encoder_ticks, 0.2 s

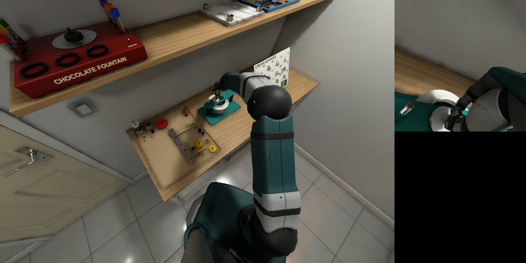R joints -31 47 76 20 -1, 659 371 161, 0 -1 -100, 85 52 0, 0, tips 17 36 124, 18 55 125, 6 45 63. Torso joints 704. Base. Head 26 58. Camera 2 203 782, 48 23 -85, 43 -90 0
1700,2583,2911,2278,2036,0,17,36,124,18,55,125,6,45,63,704,0,0,2048,2339,2707

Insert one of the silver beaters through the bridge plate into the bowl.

1699,2588,2912,2273,2037,1,19,50,119,19,41,119,6,45,62,704,0,0,2048,2337,2707
